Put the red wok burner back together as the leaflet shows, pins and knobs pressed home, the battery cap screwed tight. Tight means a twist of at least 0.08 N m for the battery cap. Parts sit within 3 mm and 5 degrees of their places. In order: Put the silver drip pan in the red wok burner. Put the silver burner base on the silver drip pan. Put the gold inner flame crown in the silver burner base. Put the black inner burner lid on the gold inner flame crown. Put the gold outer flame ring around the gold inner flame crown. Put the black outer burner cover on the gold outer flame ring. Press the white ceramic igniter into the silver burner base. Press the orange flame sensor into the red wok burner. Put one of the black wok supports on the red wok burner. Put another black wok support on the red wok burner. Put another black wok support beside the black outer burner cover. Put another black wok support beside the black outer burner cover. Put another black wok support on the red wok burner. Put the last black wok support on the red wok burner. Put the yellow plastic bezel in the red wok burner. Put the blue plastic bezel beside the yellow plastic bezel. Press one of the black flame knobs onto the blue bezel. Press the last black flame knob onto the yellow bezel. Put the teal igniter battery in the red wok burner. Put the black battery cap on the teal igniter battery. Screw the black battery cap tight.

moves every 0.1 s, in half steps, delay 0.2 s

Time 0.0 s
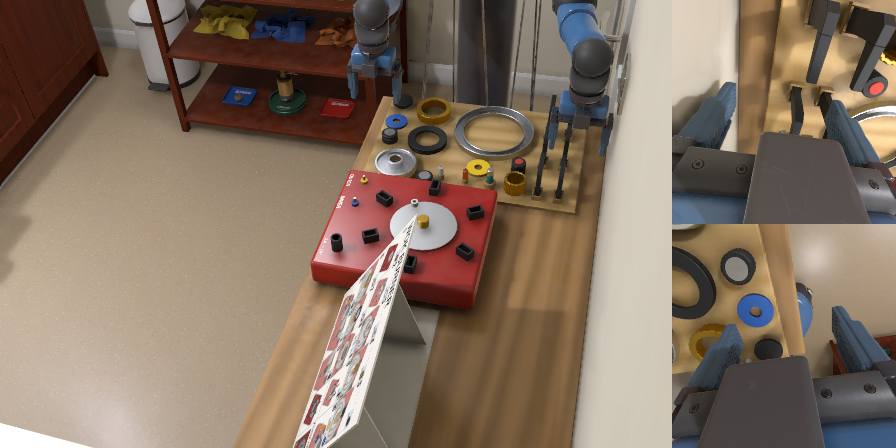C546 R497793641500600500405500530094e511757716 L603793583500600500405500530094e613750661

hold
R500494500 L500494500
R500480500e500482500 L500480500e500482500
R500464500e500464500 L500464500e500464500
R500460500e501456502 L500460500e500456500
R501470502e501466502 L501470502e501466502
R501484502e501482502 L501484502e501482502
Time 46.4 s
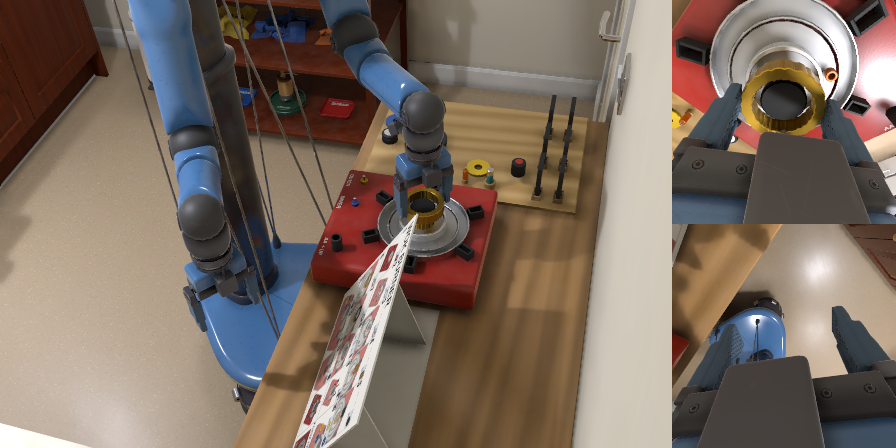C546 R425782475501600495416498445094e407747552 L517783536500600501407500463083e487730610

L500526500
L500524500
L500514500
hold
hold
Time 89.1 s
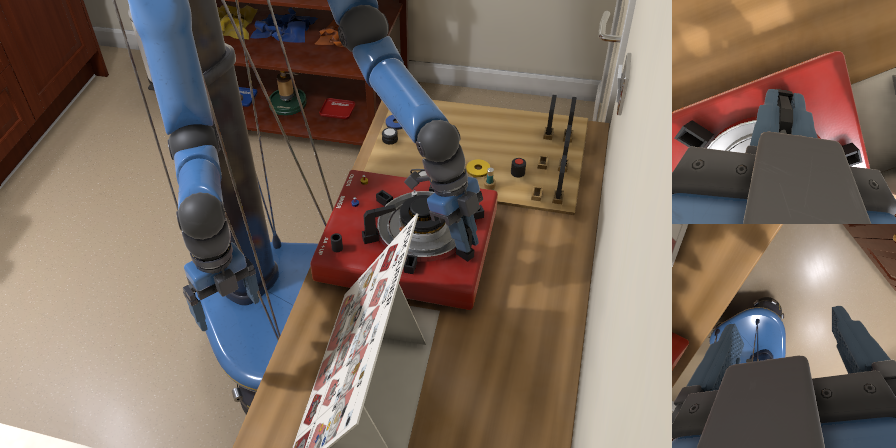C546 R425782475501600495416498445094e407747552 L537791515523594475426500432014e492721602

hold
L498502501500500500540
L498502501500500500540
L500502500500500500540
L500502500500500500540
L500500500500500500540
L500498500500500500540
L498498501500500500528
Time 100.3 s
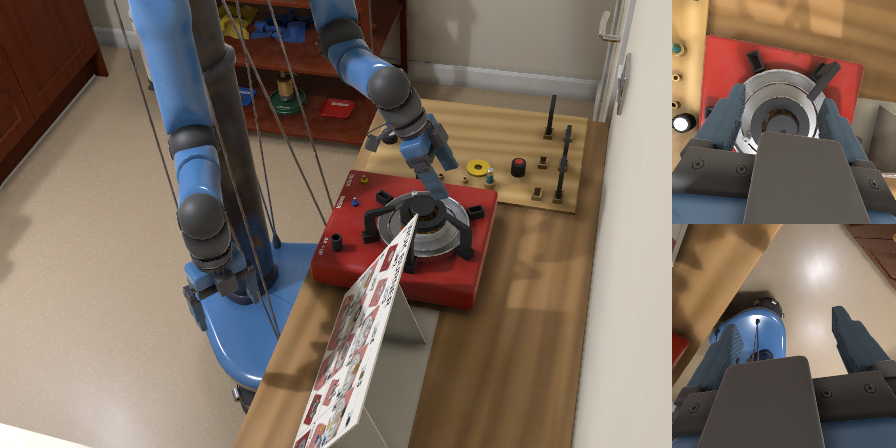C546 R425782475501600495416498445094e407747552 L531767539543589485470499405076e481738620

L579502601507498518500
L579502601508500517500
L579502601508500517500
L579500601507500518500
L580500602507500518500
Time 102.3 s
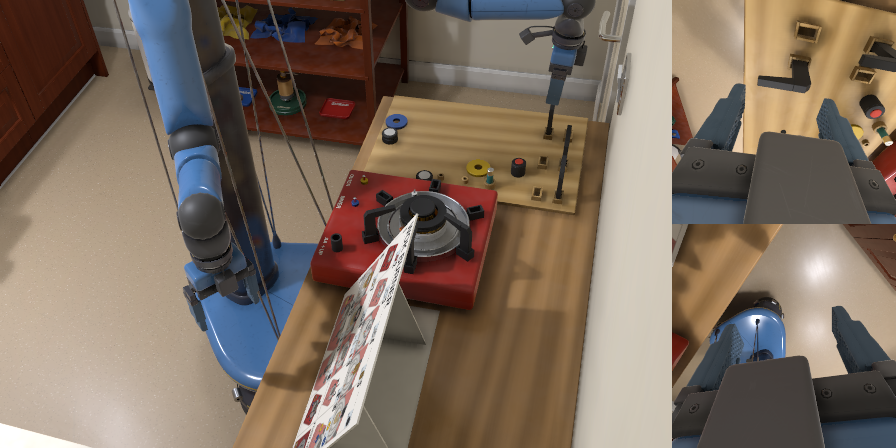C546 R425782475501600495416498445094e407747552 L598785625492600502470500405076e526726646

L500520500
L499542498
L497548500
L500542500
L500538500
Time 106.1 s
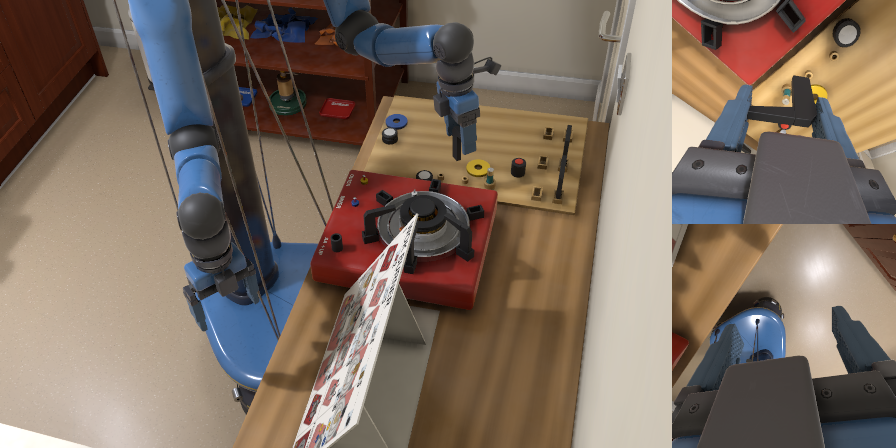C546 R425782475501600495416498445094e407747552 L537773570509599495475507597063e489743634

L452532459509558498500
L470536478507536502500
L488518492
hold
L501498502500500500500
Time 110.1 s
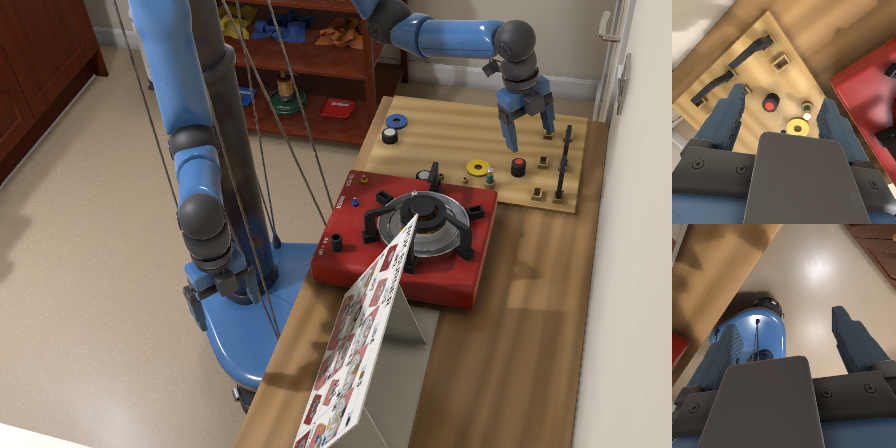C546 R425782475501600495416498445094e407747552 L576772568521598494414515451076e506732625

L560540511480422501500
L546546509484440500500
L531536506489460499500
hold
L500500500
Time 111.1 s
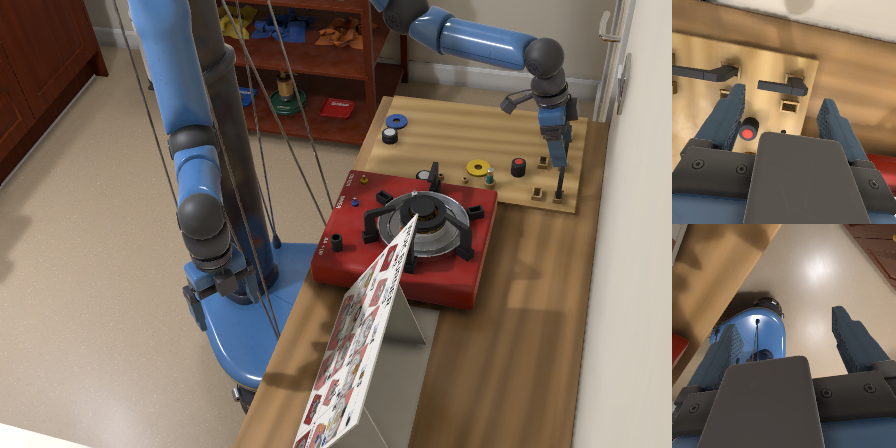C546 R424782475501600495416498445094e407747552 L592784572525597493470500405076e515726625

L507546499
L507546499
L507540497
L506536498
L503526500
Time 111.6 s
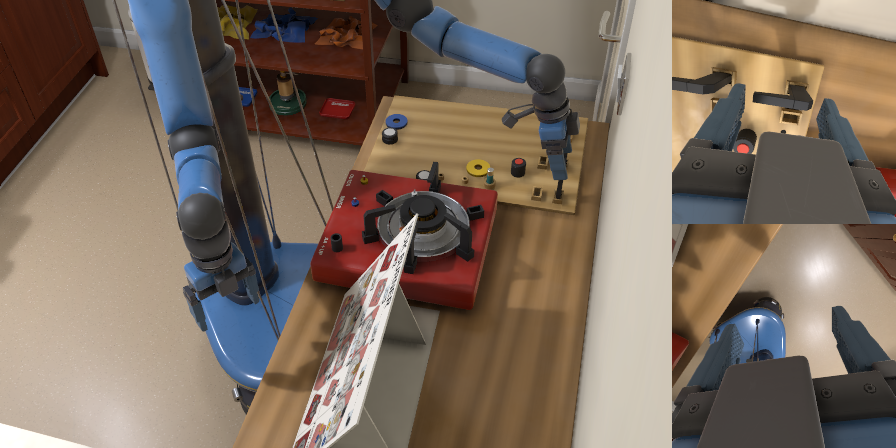C546 R425782475501600495416498445094e407747552 L594794571525597493470500405076e517724624

L502510499
L500502500
hold
hold
L500498500500500500460
L500498500500500500460
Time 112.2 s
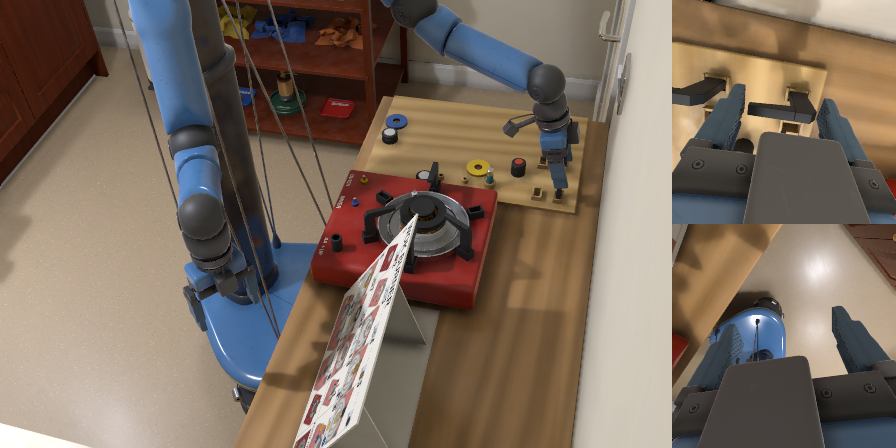C546 R425782475501600495416498445094e407747552 L594799571525597493470500405076e519721623

L500500500500500500460
hold
L498498501500500500460
L498498501500500500490
L500484500500500500490
L500456500500500500490
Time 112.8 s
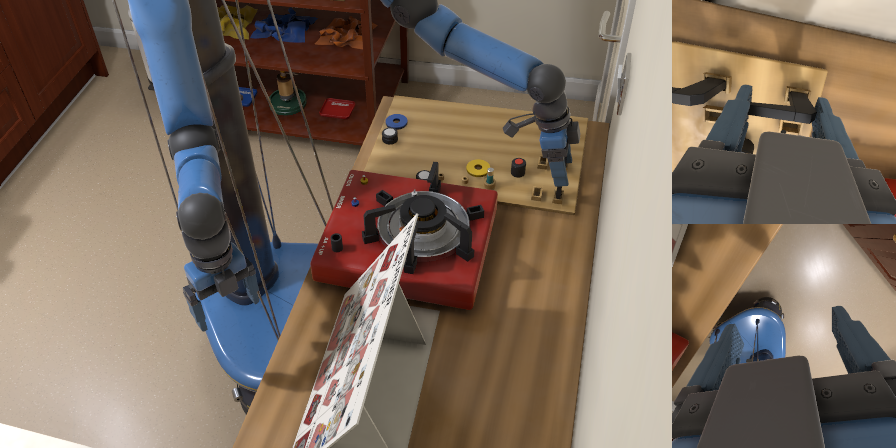C546 R425782475501600495416498445094e407747552 L594799571525597493470500405063e519721623

L483432495501510502500
L454424491505530503500
L422426486508548507500
L397428481509564508500
L384430478509572508500
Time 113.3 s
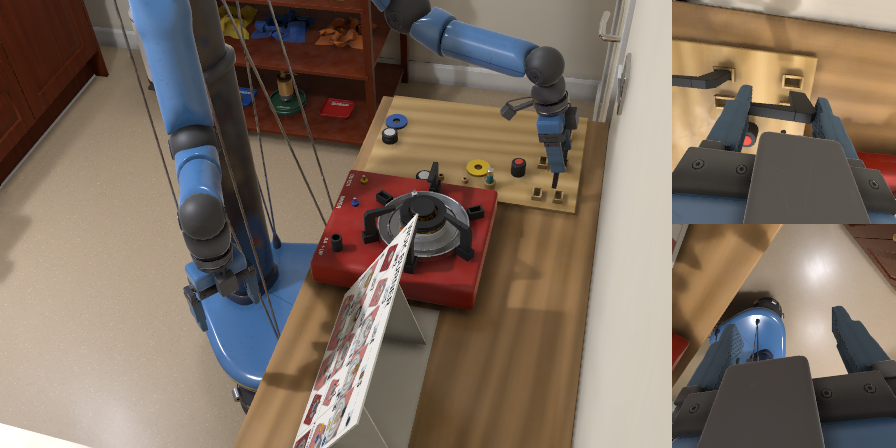C546 R425782475501600495416498445094e407747552 L590786570523597492460502408063e514726625

L381430478508576509500
L380434476504578505500
L379442474497580500500
L375454473491582495500
L371468471487584493500
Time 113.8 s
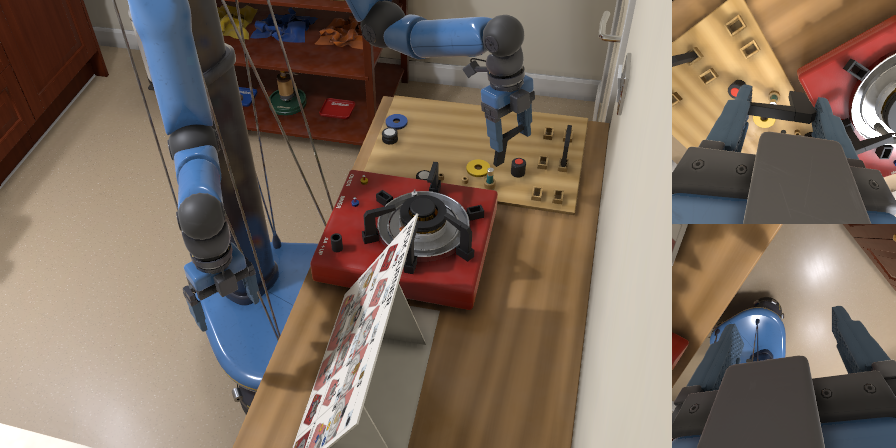C546 R425782475501600495416498445094e407747552 L560767564510599487412503452063e501735627

L365486470485586494500
L362502473490588498500
L367526476497584503500
L377554479505578509500
L399572484508566509500
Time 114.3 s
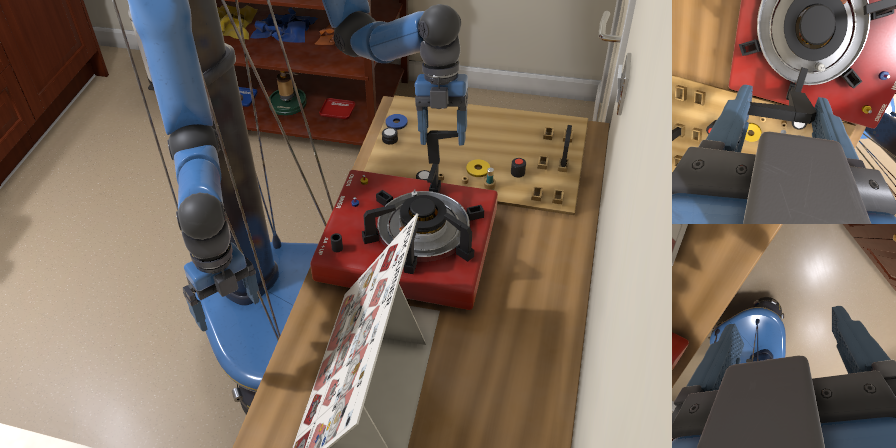C546 R424782475501600495416498445094e407747552 L525760557499596473405508529063e487742632

L430578490505548506500
L459560494501528504500
L482528499
L496506501501502502500
hold
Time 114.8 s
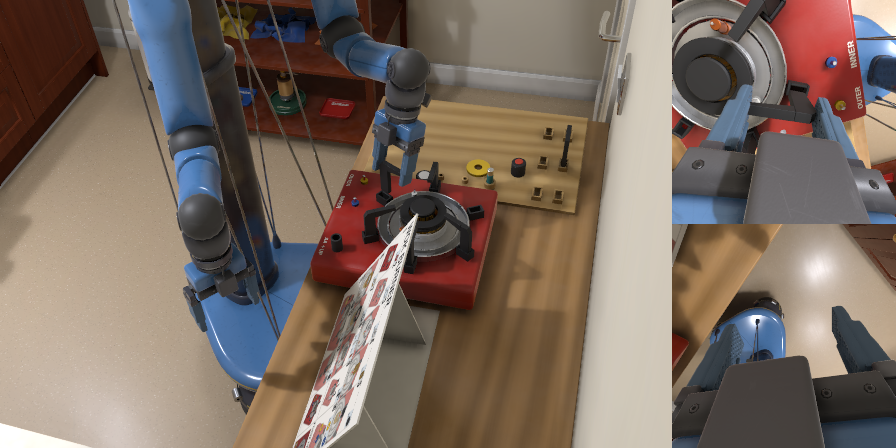C546 R425782475501600495416498445094e407747552 L501777553481597482432501573063e480744633

L500498500
L500506500
L499516498
L499526498
L500528500
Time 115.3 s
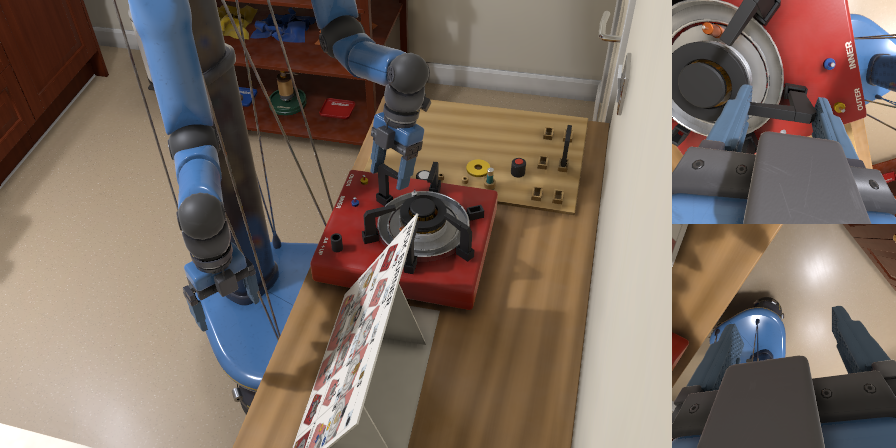C546 R425782475501600495416498445094e407747552 L501779553481597483432500574063e480744633

L500522500
hold
hold
hold
L500502500499500498513
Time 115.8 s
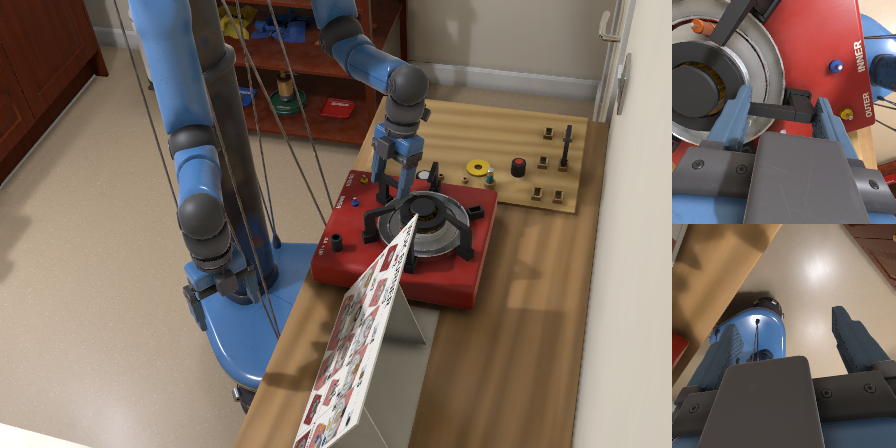C546 R425782475501600495416498445094e407747552 L501785553481597483432500574063e480745634

hold
L500502500500500500500
hold
hold
hold
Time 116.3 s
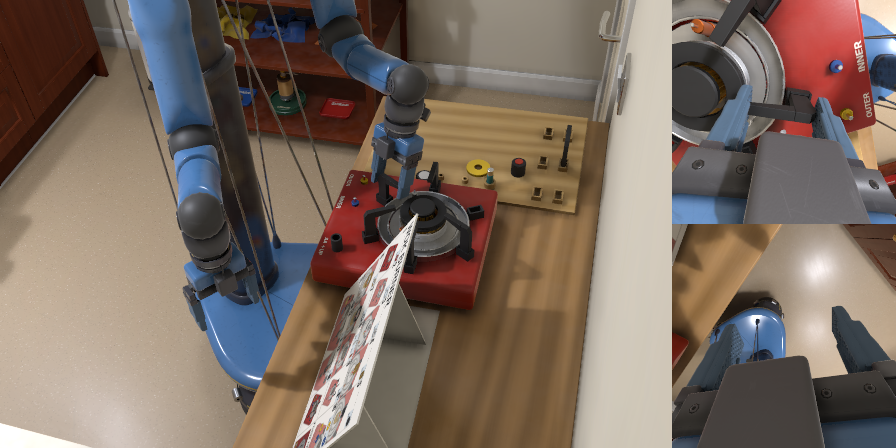C546 R424782475501600495416498445094e407747552 L501785553481597482432500574063e479745634

hold
hold
L498484501
L501462502
L518444506500490500500
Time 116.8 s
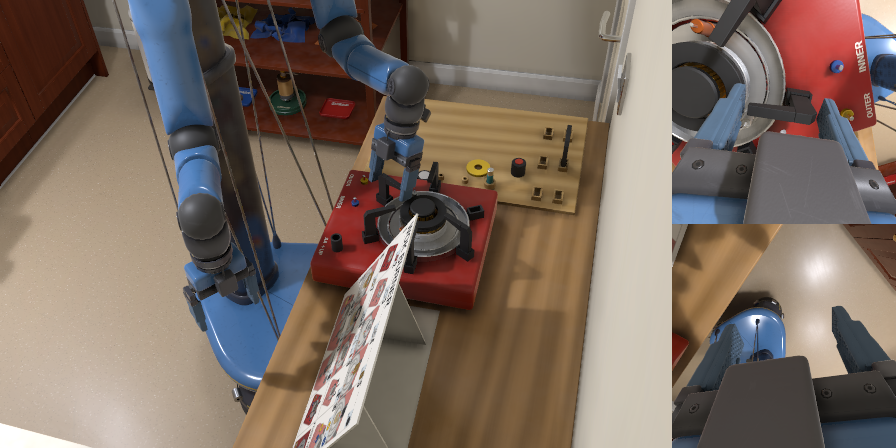C546 R425782475501600495416498445094e407747552 L501785553481597483432500574076e479745634

L546438519502472499500
L578452532503454497500
L601476542506440498500
L613494547510434500500
L617500549510432500500
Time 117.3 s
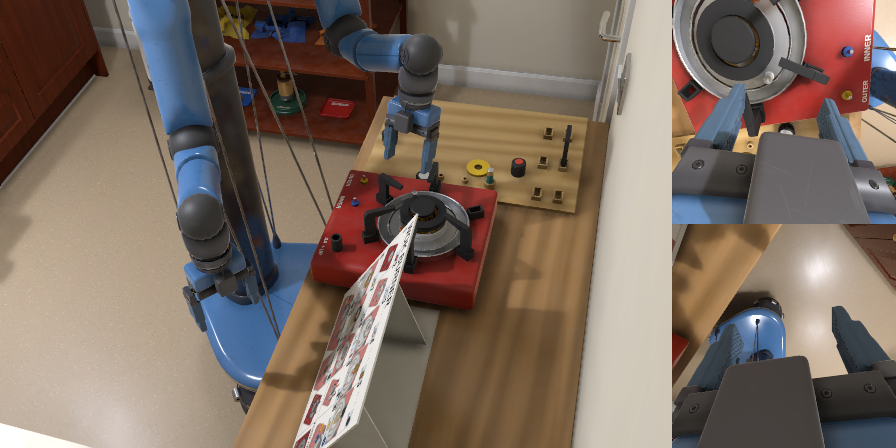C546 R424782475501600495416498445094e407747552 L513771558487597480416500554076e483744634

L617500549510432500500
L616500551514432501500
L614500552513432503500
L614500552510432500500
L616500551507430497500
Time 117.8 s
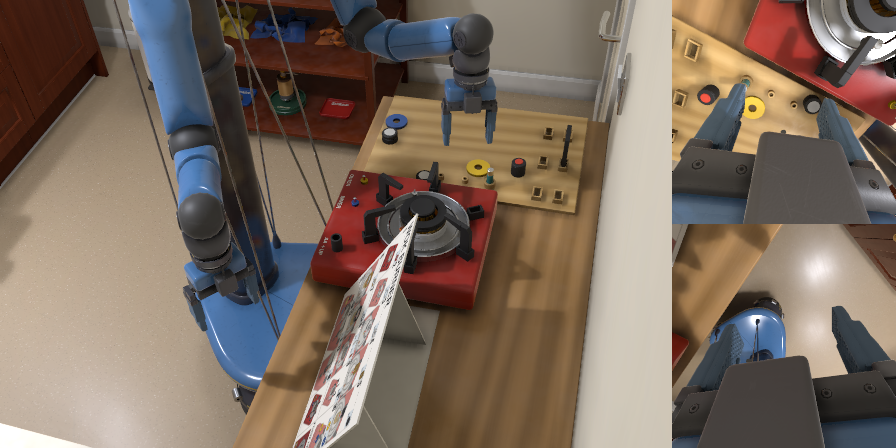C546 R425782475501600495416498445094e407747552 L545771571498599486400496492076e493741634

L614498549505430496500
L614502549501432494500
L616508548499432493500
L613520547499432493500
L609534546497436493500
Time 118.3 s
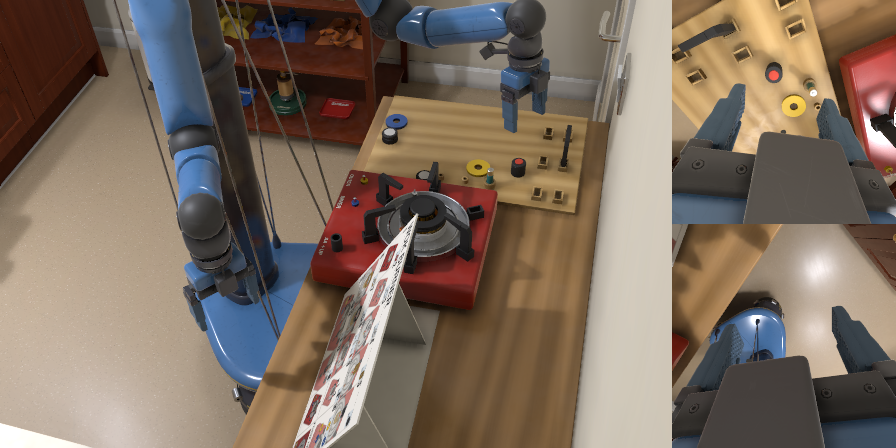C546 R425782475501600495416498445094e407747552 L577772585507599491427499432076e507735634

L591548539497446493500
L567556528497460493500
L538544515496476495500
L514520504
L502504499
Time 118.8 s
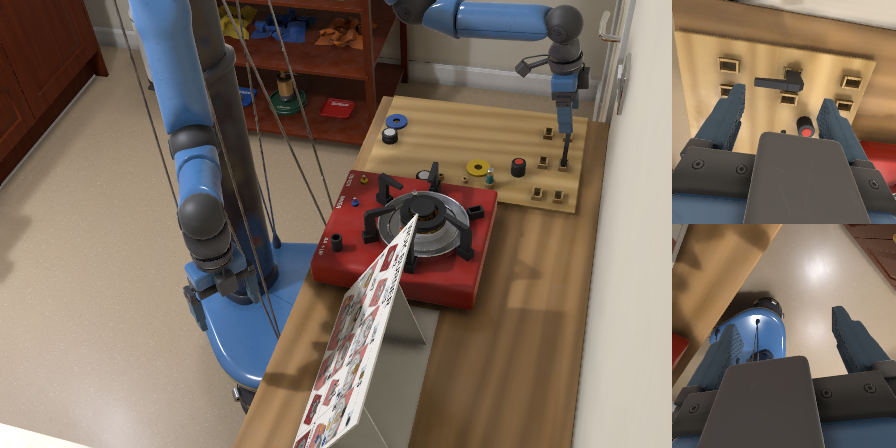C546 R425782475501600495416498445094e407747552 L600782595515599495467500406076e520727636

hold
hold
hold
hold
L500500497
hold
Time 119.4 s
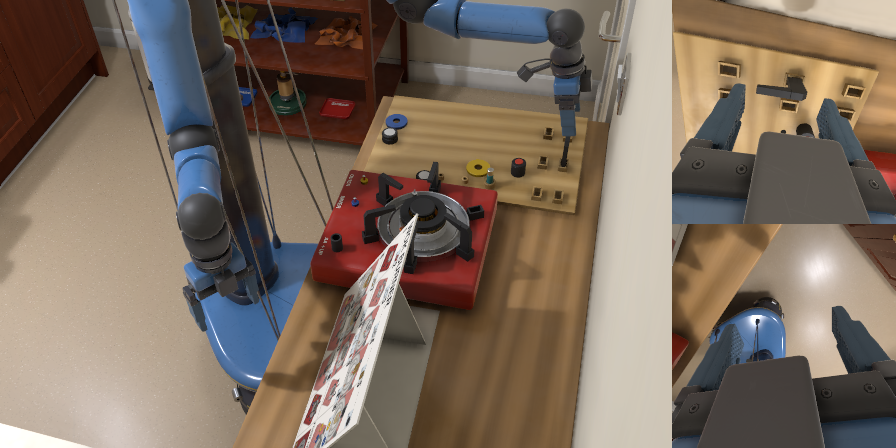C546 R424782475501600495416498445094e407747552 L602785596517598494470500405076e521726636

hold
hold
L498520501
L500542503
L500548503
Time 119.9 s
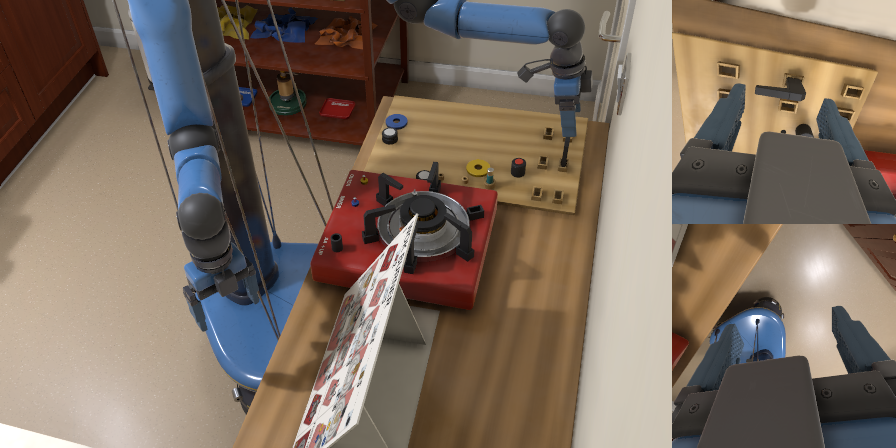C546 R425782475501600495416498445094e407747552 L602785596517598494470500405076e521726636

L500542500502500499500
L500538500
L500532500
L498518501
hold
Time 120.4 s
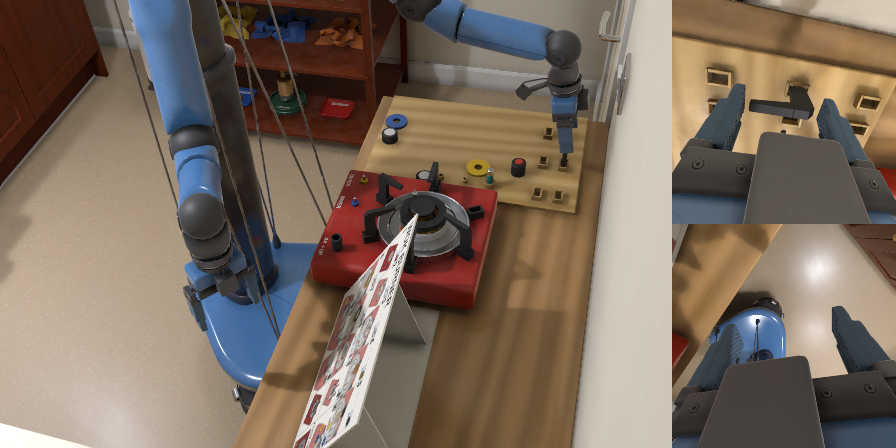C546 R425782475501600495416498445094e407747552 L602796596517598495470500405076e522725635

hold
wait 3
L500500500500500500460
L500500500500500500460
L500498500500500500460
L500498500500500500460
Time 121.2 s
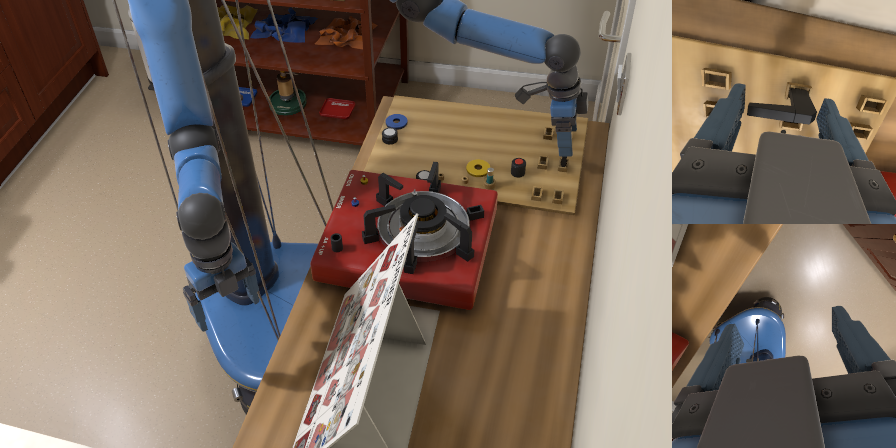C546 R425782475501600495416498445094e407747552 L602799596517598495470500405076e522725635

L500498500500500500490
L500498500500500500490
L500482500500500500490
L500454500
L486436489498486501500
L458434467497462505500
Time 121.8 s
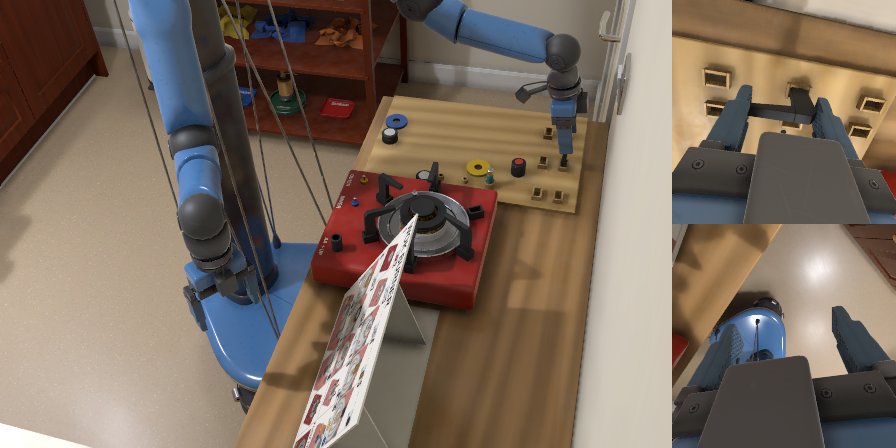C546 R425782475501600495416498445094e407747552 L602798596517598495470501405063e522725635

L435440445498440510500
L417448429499422511500
L407454421499412508500
L405458417501410507500
L405462417501410507500
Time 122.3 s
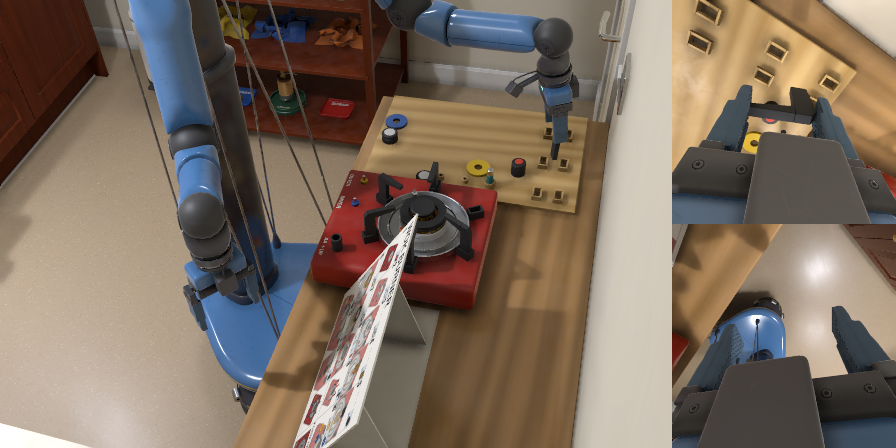C546 R425782475501600495416498445094e407747552 L589781585513599500512498401063e516728630

L406470419501408504500
L405482420504408502500
L405490420506410501500
L405496417506410501500
L405498417507408499500
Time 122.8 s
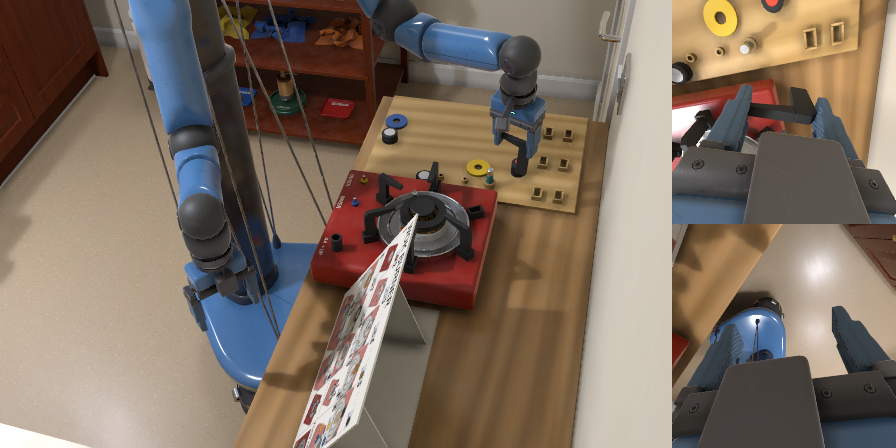C546 R425782475501600495416498445094e407747552 L563773563505599509583501444063e508725617

L418512430507420497500
L441532450507442497500
L465534472503466497500
L487516490500486500500
L497504500500496500500
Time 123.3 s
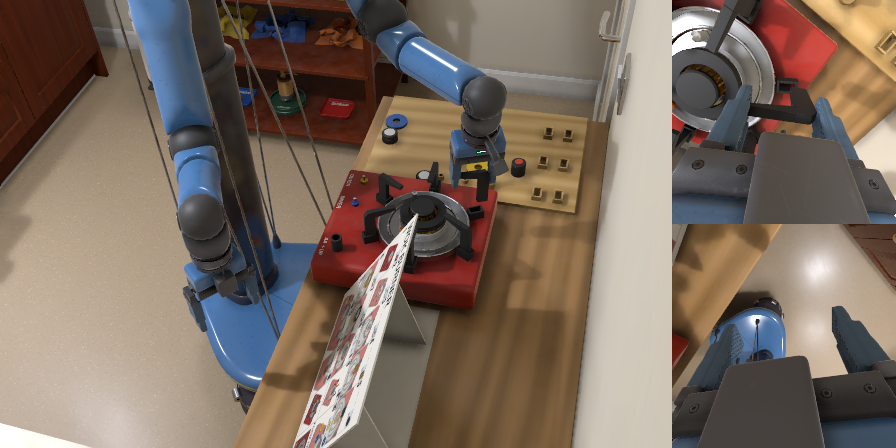C546 R424782475501600495416498445094e407747552 L540776543497598517599501516063e502716602

hold
hold
L501510502
L500522503
L500528503
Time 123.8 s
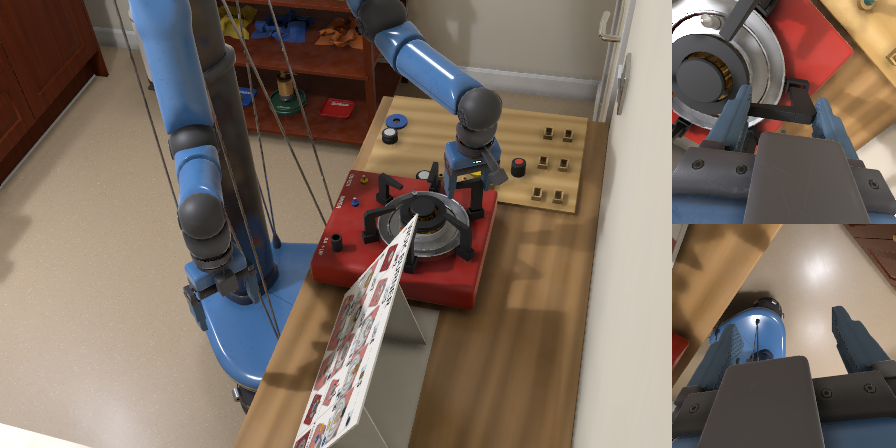C546 R425782475501600495416498445094e407747552 L539779542496598517597500522063e502715601

L501528502
L500516500
hold
L500500500
hold
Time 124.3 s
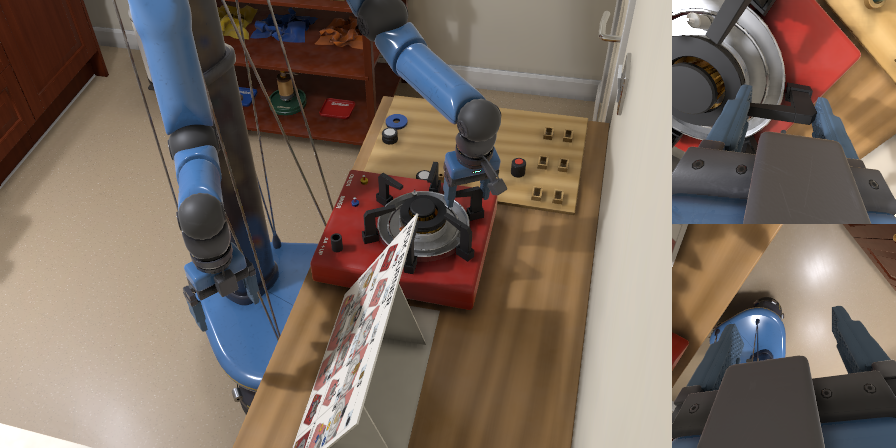C546 R425782475501600495416498445094e407747552 L539785542496598518598500522063e502714600

L500500500500500500511
hold
hold
hold
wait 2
L500496500
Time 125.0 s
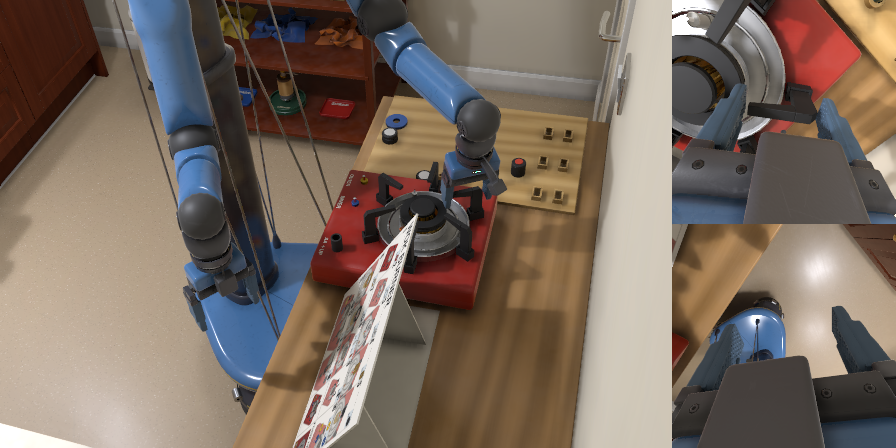C546 R425782475501600495416498445094e407747552 L539785542496598518598500522074e502714600

L500476500
L501452502497502500500
L503432503492504496500
L502422506485504491500
L508428519481510489500
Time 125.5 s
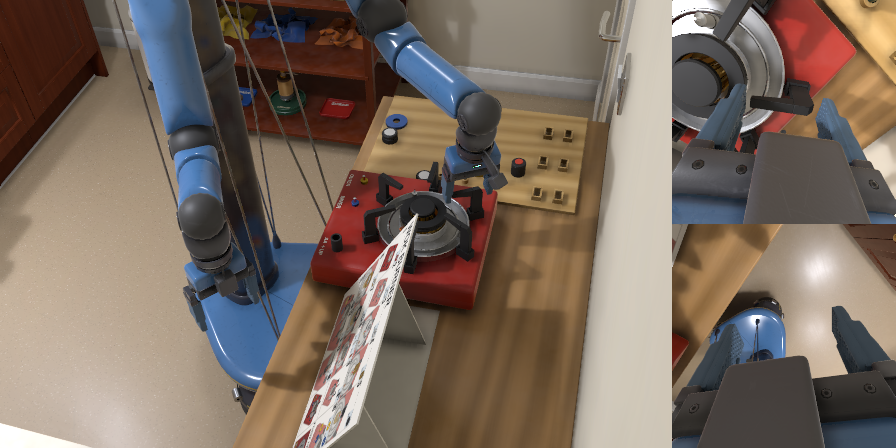C546 R425782475501600495416498445094e407747552 L539781542496598517598500522074e501716602

L515448544479524486500
L522466562476534483500
L526478580479542484500
L529490600487550484500
L532498613495556484500
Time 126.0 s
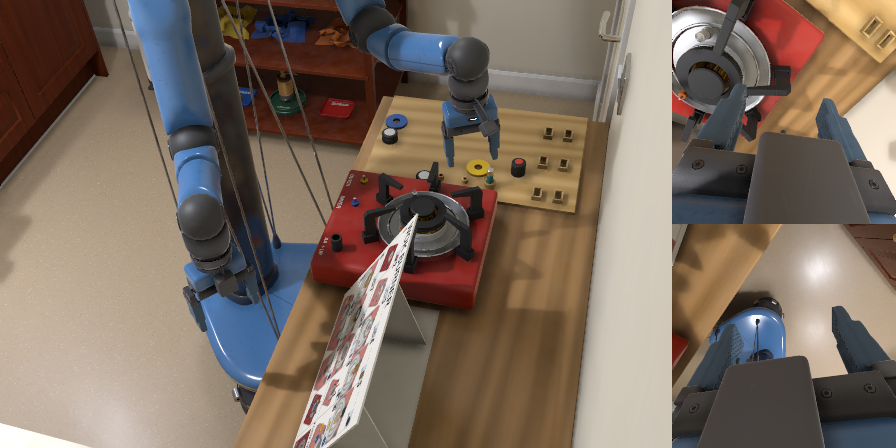C546 R424782475501600495416498445094e407747552 L542763550509600497599491506074e496731616

L533500617499558483500
L532514613506556488500
L527538607513552494500
L520568585515540503500
L510598551517522512500
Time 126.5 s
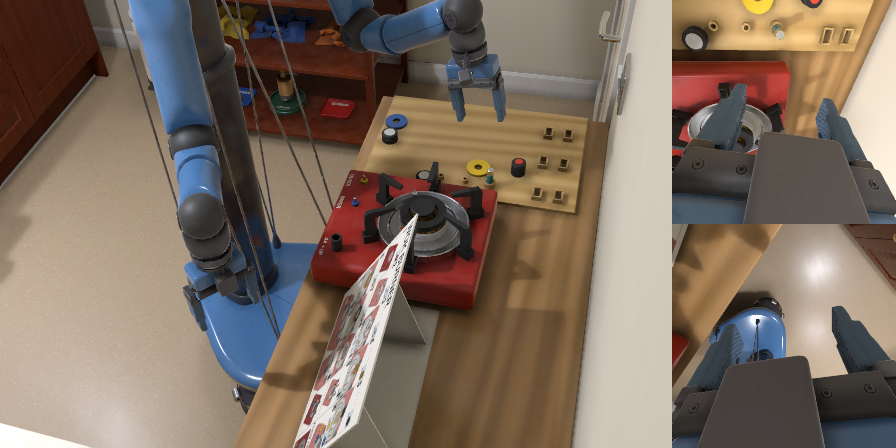C546 R425782475501600495416498445094e407747552 L551763579517597484588477457074e491744639

L503616526519510518500
L497620513519504521500
L496610508513502516500
L498594504
L500564503501500502500
